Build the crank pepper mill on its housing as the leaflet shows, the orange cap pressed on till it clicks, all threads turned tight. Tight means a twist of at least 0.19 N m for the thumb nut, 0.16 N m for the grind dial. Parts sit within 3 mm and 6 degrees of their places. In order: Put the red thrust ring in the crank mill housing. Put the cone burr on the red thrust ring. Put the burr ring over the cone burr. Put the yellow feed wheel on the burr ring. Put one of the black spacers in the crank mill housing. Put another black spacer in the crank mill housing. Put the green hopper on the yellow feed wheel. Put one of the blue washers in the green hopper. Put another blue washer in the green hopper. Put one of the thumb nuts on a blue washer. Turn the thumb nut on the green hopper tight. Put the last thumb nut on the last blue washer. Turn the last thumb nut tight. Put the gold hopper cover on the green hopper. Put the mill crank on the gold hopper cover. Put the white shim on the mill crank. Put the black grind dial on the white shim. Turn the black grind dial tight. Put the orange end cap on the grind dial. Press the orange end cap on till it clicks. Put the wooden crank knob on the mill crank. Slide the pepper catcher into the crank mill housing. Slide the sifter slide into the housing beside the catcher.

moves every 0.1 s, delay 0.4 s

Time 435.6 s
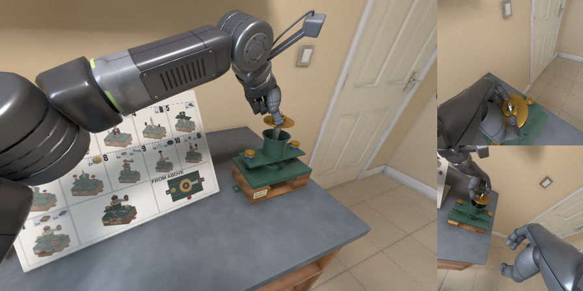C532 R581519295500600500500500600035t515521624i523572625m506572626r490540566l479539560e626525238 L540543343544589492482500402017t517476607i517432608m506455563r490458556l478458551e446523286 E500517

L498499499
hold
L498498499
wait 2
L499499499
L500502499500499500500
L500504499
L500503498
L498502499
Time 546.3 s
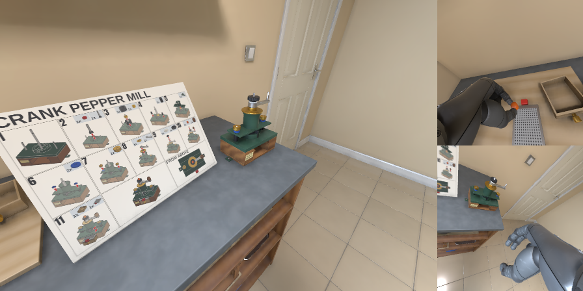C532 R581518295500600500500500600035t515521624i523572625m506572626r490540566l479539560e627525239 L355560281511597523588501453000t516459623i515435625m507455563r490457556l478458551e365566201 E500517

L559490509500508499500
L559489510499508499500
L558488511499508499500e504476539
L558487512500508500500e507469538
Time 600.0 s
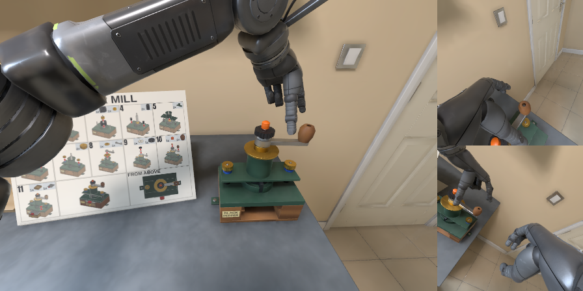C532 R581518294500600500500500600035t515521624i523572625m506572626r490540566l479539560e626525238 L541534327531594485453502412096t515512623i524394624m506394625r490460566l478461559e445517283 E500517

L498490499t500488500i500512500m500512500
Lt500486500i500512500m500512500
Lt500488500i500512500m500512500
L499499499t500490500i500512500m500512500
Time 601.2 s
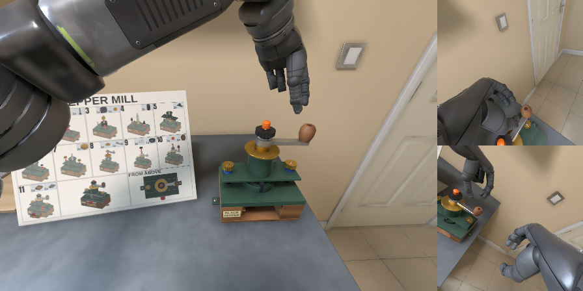C532 R581519294500600500500500600035t515521624i523572625m506572626r490540566l479539560e625525238 L540527327531594485453502412026t515475624i524433626m506434625r490460566l478461559e448514281 E500517

Li500498500r500500501l500500501 B499565503
Li500499500m500499500 B499569503
B499571503
B499571503
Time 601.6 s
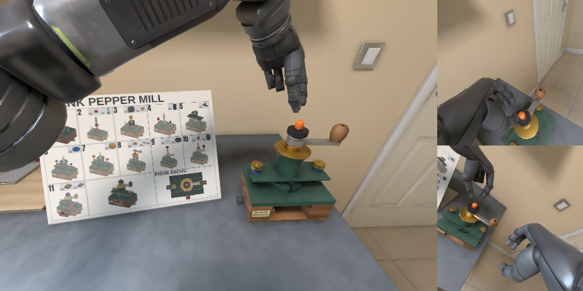C532 R580518294500600500499500600035t515521624i523572625m506572626r490540566l479539560e628524239 L540526327531594485453502412020t515471624i524436625m506436625r490460565l479461559e450514281 E500517

B499569503
B499564503
B499558503
B499551502
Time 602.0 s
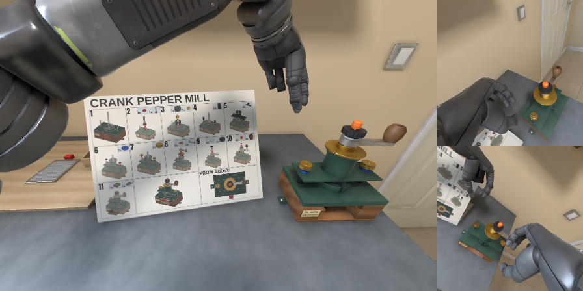C532 R581518294500600500500500600035t515521624i523572625m506572626r490540566l479539560e629525238 L540526327532594485453502412022t515472624i524435625m506435625r490460566l478461560e451514281 E500517

L501499499 B499542502
B500532501
B500520501
B500508500
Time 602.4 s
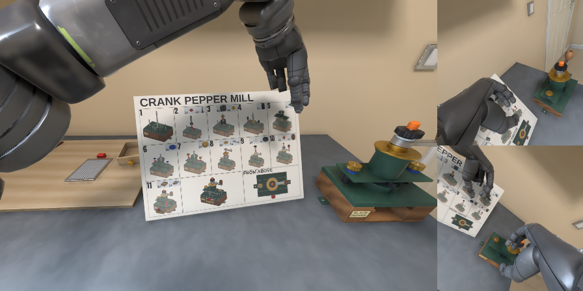C532 R581518294500600500500500600035t515521624i523572625m506572626r490540566l479539560e629525238 L541526327532594485453502412022t515472624i524435625m506435625r490460566l478461560e452514281 E500517

hold
hold
hold
hold
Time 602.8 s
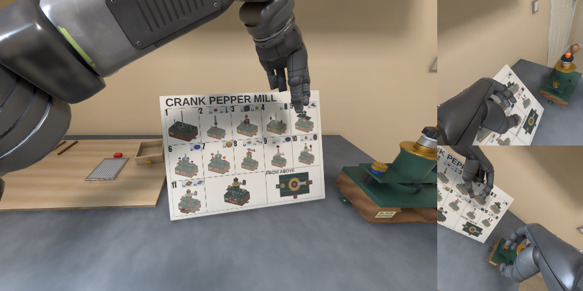C532 R581518294500600500500500600035t515521624i523572625m506572626r490540566l479539560e628525238 L541526327532594485453502412022t515472624i524435625m506435625r490460566l478461560e450514281 E500517

hold
hold
hold
hold
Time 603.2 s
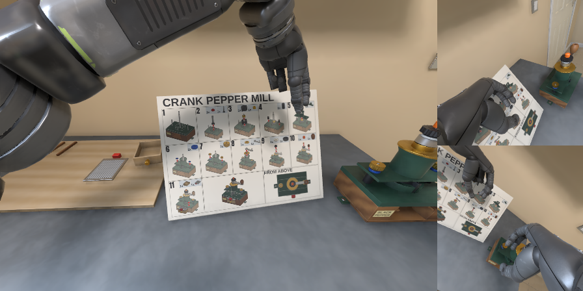C532 R581518294500600500500500600035t515521624i523572625m506572626r490540566l479539560e625525238 L541526327531594485453502412022t515472624i524435625m506435625r490460566l478461560e448514281 E500517

L487503495500498500500
L472508490500496500500
L456513486500493501500
L449516483500492501500e448500493
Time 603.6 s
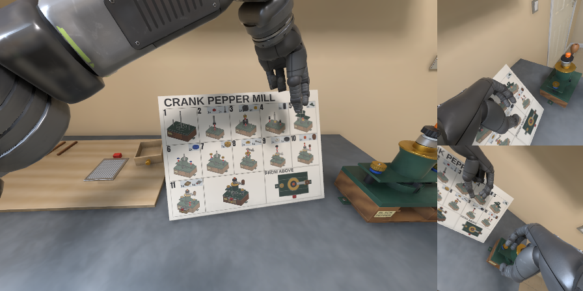C532 R581518294500600500500500600035t515521624i523572625m506572626r490540566l479539560e626525238 L541526327532594485453502412022t515472624i524435625m506435625r490460566l478461560e448514281 E500517

L446518482500492501500e444501488
L446518481500492501500e446503485
L445519481500492502500e447506482
R499499499 L445519481500491502500e450508480
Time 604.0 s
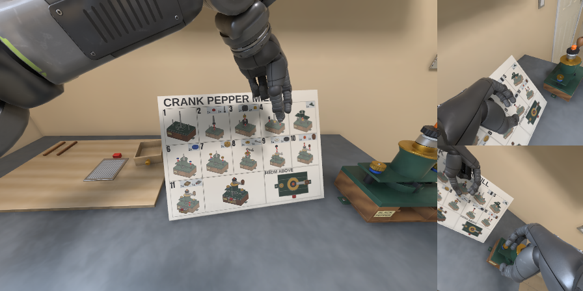C532 R581518294500600500500500600035t515521624i523572625m506572626r490540566l479539560e626525238 L529530323532594487459502409022t515472624i524435625m506435625r490460566l478461560e437514281 E500517

L445519481500491502500e452511478
L445518482500491502500e455512476
L445519483499492502500e456515474
L444521485499491502500
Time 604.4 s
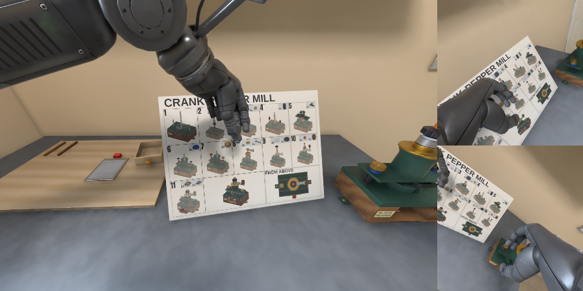C532 R581518294500600500500500600035t515521624i523572625m506572626r490540566l479539560e626525238 L508538316532594492470502405022t515472624i524435625m506435625r490460566l478461560e414515275 E500517

L445523490500490502500
L447524497500489502500
L450526510499488502500
L454526523499489502500e481520486
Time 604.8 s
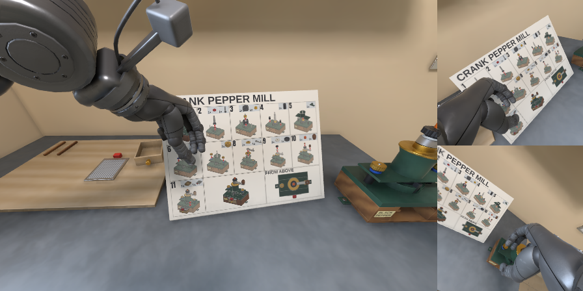C532 R581518294500600500500500600035t515521624i523572625m506572626r490540566l479539560e626525238 L486546310531595495482501402022t515472624i524435625m506435625r490460566l478461560e396520265 E500517

L460523535500490502500e489516494
L465519542500491502500e496511501
L469517547500492501500
L471516549500492501500
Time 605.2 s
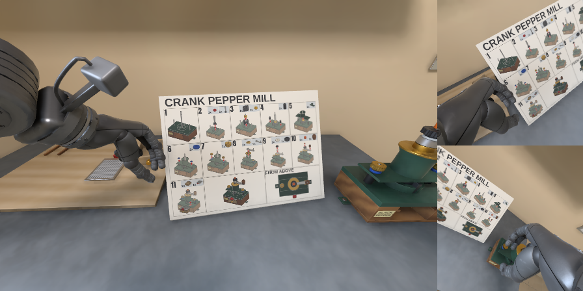C532 R581518295500600500500500600035t515521624i523572625m506572626r490540566l479539560e626525239 L466557311529596500497501400022t515472624i524435625m506435625r490460566l478461560e382530256 E500517

L472515550500493501500
L473514550500493501500
L473514550501493501500e511503517
L475514546501493501500
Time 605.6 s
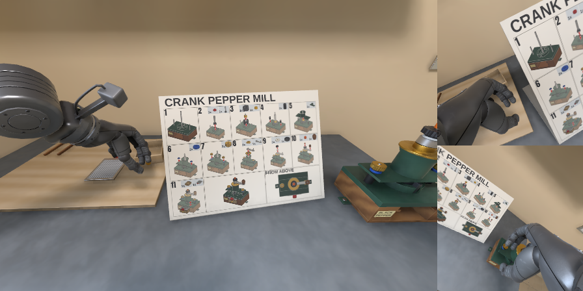C532 R581518295500600500500500600035t515521624i523572625m506572626r490540566l479539560e626525239 L452565328528596502509500400022t515472624i524435625m506435625r490460566l478461560e379535255 E500517

L481515535501495501500
L488516522501497501500
L495510510
hold
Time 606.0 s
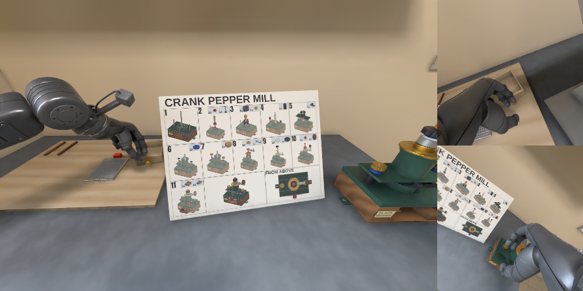C532 R581518295500600500500500600035t515521624i523572625m506572626r490540566l479539560e626525238 L441572349526596504518499402022t515472624i524435625m506435625r490460566l478461560e382538261 E500517

hold
hold
L500499499
hold
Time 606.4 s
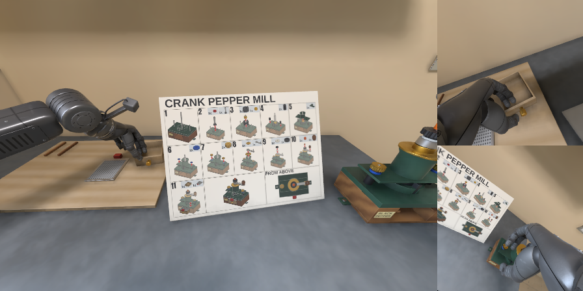C532 R581519295500600500500500600035t515521624i523572625m506572626r490540566l479539560e627525238 L437577357525597506522500402022t515472624i524435625m506435625r490460566l478461560e385540265 E500517

hold
L501499499
hold
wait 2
L496507504499499499500
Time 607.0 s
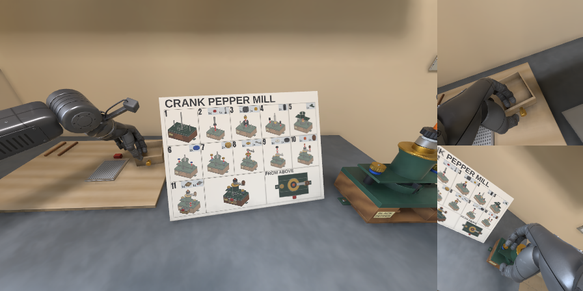C532 R581519295500600500500500600035t515521624i523572625m506572626r490540566l479539560e627525238 L437577357525597506522500402022t515472624i524435625m506435625r490460566l478461560e385541265 E500517

L492515508
L492519508
L496515503
L499508499
hold
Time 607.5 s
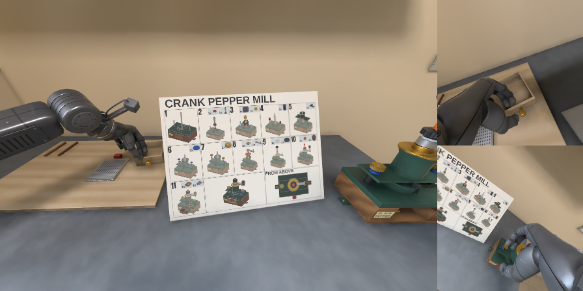C532 R581519295500600500500500600035t515521624i523572625m506572626r490540566l479539560e626525239 L437578358525597506522500403022t515472624i524435625m506435625r490460566l478461560e385541266 E500517

L500499499
hold
hold
Lt500495500i500505500m500505500
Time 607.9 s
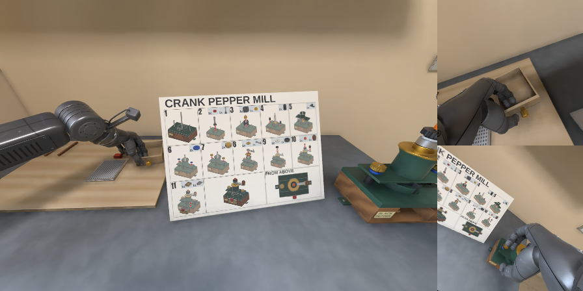C532 R581519295500600500500500600035t515521624i523572625m506572626r490540566l479539560e627525238 L435584360526596505523499403022t515472624i524435625m506435625r490460566l478461560e385544266 E500517

hold
Lt500495500i500505500
Lt500496500i500505500m500505500
Lt500496500i500505500m500505500
Lt500496500i500506500m500505500
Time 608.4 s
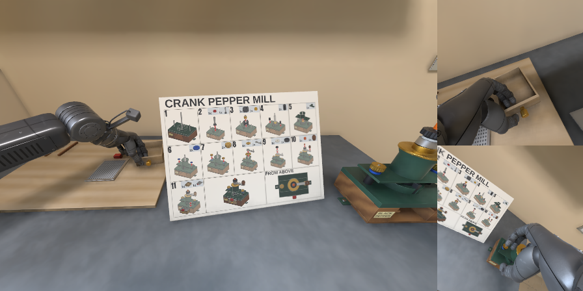C532 R581519295500600500500500600035t515521624i523572625m506572626r490540566l479539560e627525238 L435584360526596505523499403018t515470624i524437626m506437625r490460566l478461560e385544267 E500517

Lt500496500i500506500m500505500
Lt500495500i500506500m500505500
Lt500493498i499504499m500503499
Lt502478491i497510495m499509495r500500498l501500498
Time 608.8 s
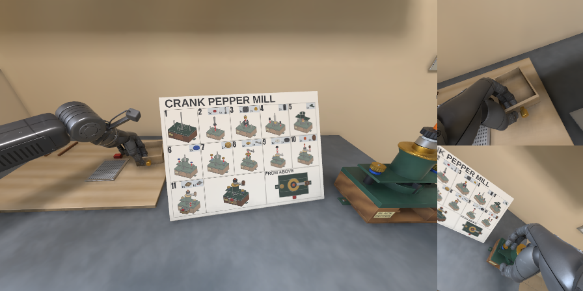C532 R581519295500600500500500600035t515521624i523572625m506572626r490540566l479539560e627525238 L435584360526596505523499403008t515465624i524442626m506442625r490460566l478461560e385544267 E500517

Lt504466482i495517491m499515490r500500497
Lt505463479i495519490m499517489r500500497l501500497
L500495499t506463479i496520490m500518489r500500497
L500490498t507464480i497521490m502517490r500500497l501500497
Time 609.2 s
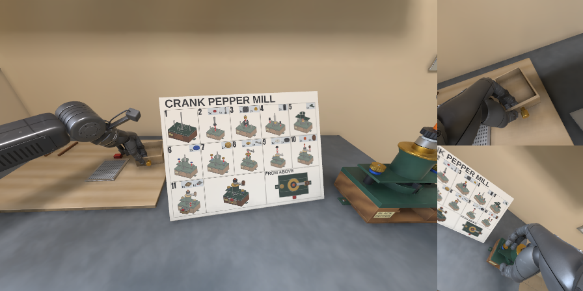C532 R581519295500600500500500600035t515521624i523572625m506572626r490540566l479539560e627525238 L435584360526596506523499403003t515463625i525446627m506446626r490460566l478461560e385544267 E500517

L501483492t505464480r500500497e499491496
L503477482500501500500i494520490r500500497l500500498
L506473469r500500497l500500498
L509473458500501500500
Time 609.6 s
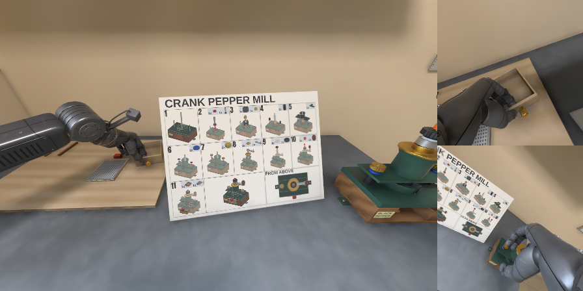C532 R581519295500600500500500600035t515521624i523572625m506572626r490540566l479539560e627525238 L435584360526596505523499403000t515461624i524446626m505446625r490460562l479461557e385543267 E500517

L510474451500502500500r500499498l500499498
L510475449e487492476
L510475448500502500500
L511476448r499499499l500499499
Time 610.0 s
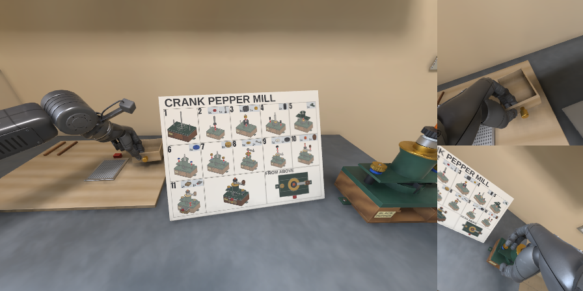C532 R581518294500600500500500600035t515521624i523572625m506572626r490540566l479539560e626525238 L436576353526597505522499402000t516461624i525446626m507446625r490460559l479461554e383540263 E500517

L511476449499502500500
L511476449499502500500
L511476448499502500500r500499499l500499499e494493482
L511475448499502499500e495491481
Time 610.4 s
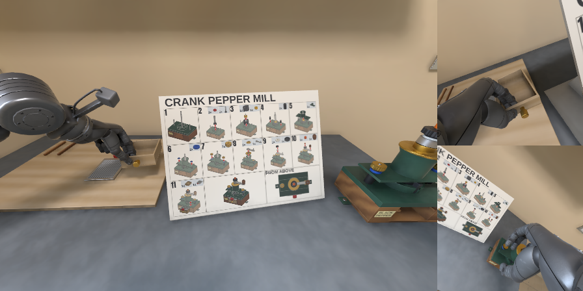C532 R581518294500600500500500600035t515521624i523572625m506572626r490540566l479539560e626525238 L441565331525597505520500402000t516461624i524446626m507446625r490460558l479460552e376537251 E500517

L515475450499503499500
L523476454500504500500r500498499
L533480465500505500500e511484511
L543485480499506500500
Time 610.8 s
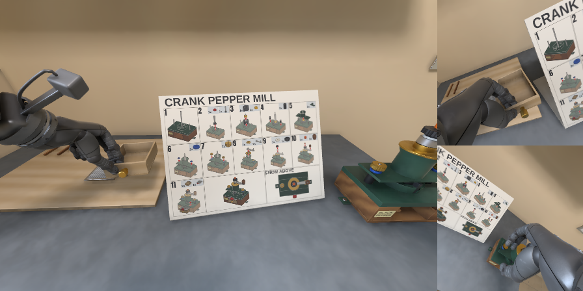C532 R581518294500600500500500600035t515521624i523572625m506572626r490540566l479539560e626525238 L444558314525597505518500402000t516461624i524446626m507446625r490459557l478459552e374536246 E500517

L544491493499506500500
L537495502499505500500
L524498504
L511499503500501499500
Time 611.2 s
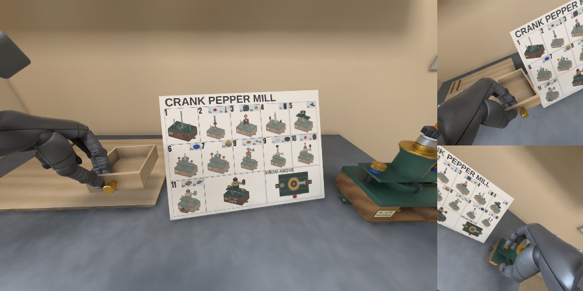C532 R581518295500600500500500600035t515521624i523572625m506572626r490540566l479539560e626525239 L455548296526596504513500401000t516461624i524446626m507446625r490457556l478458551e377529246 E500517

L502499500
hold
hold
hold
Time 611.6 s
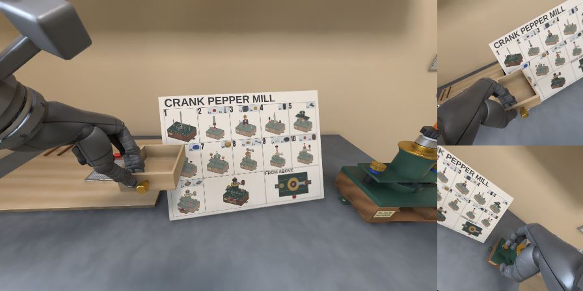C532 R581519295500600500500500600035t515521624i523572625m506572626r490540566l479539560e626525239 L468547296526597501508499400000t516461624i524446626m507446625r490457555l478458551e383523253 E500517

B499496500
B497488500
B494478500
B491469500
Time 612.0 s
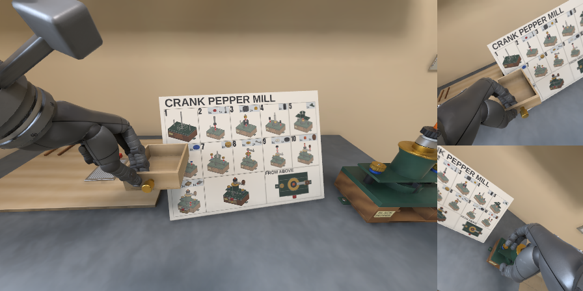C532 R581518295500600500500500600035t515521624i523572625m506572626r490540566l479539560e626525239 L468547297526596501507499400000t516461624i524446626m507446625r490457555l478458551e383524253 E500517

B488461500
B487454501
B485447501
B484442501
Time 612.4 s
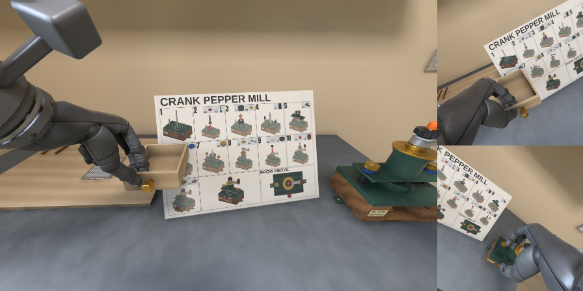C532 R581518294501600499500501600035t515521624i523572625m506572626r490540566l479539560e626525239 L468547296527596501507499400000t516461624i524446626m507446625r490457555l478458551e383524253 E500517

Lt505465481m497519489 B482437500
B480433500
B480431501
B479429501
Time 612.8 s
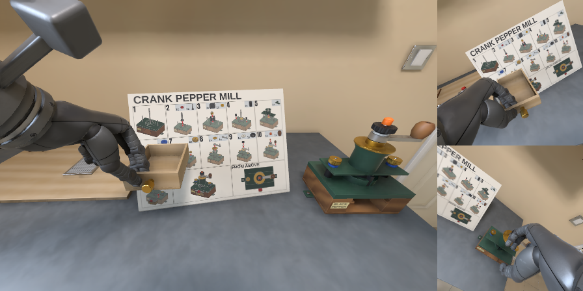C532 R581518295500600500500500600035t515521624i523572625m506572626r490540566l479539560e627525238 L468547296526596501507499400000t516461624i524446626m507446625r490457555l478458551e384524253 E500517

B480429501
B480430500
B481432501
L499499499 B481435501
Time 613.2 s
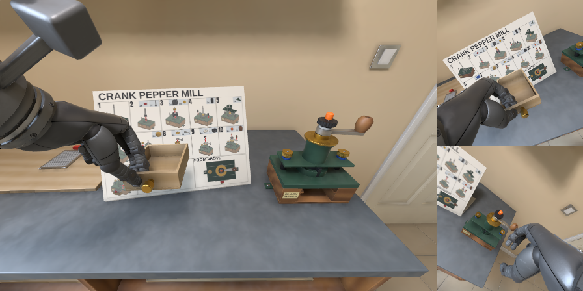C532 R581518295500600500500500600035t515521624i523572625m506572626r490540566l479539560e626525239 L468547296526596501507499400000t516461624i524446626m507446625r490457555l478458551e383524253 E500517

B482439501
B484445500
B486451500
B488459500
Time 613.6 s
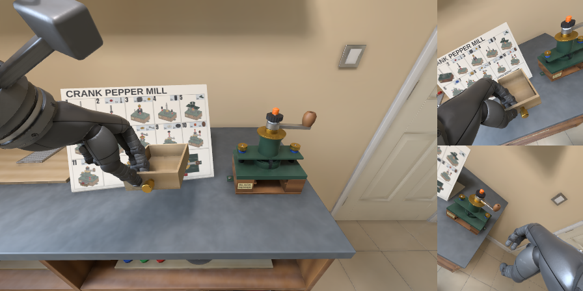C532 R581519295500600500500500600035t515521624i523572625m506572626r490540566l479539560e626525239 L468547297526597501507499400000t516461624i524446626m508446625r490457555l478458551e383524253 E500517

B490466500
B493475500
B496484500
hold
